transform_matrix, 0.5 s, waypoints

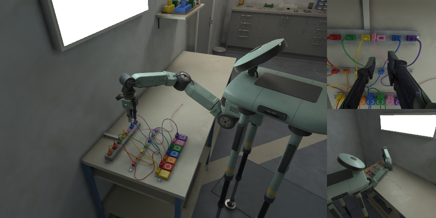R 669 382 1016, 0 0 -100, 30 -95 0, 25. Base. Camera -147 1064 1810, 52 -63 -57, -77 -64 -1
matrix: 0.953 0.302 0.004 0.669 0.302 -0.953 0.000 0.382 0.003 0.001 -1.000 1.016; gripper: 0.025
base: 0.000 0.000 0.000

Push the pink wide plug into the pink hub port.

matrix: 0.679 0.734 0.004 0.665 0.734 -0.679 0.000 0.387 0.003 0.003 -1.000 0.949; gripper: 0.018
